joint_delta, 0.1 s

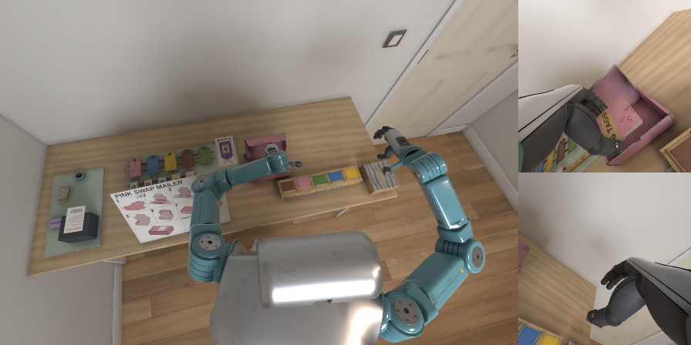R joints 74 46 -48 107 56 -72 30, 570 -196 415, 29 11 -95, 89 33 31, 55, tips 15 12 124, 21 82 125, 4 82 126. L joints 53 28 -57 104 19 -104 79, 515 173 193, 0 0 -100, -88 -48 0, 59, tips 15 -8 124, 21 -82 125, 4 -83 126. Torso joints 407. Base. Camera 20 111 1151, 40 9 -91, 28 -96 2

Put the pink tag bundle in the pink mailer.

R500500500500500500500501t500500500i500500500m500500500 L468495485430468583502485t501483498i500511499m500504499
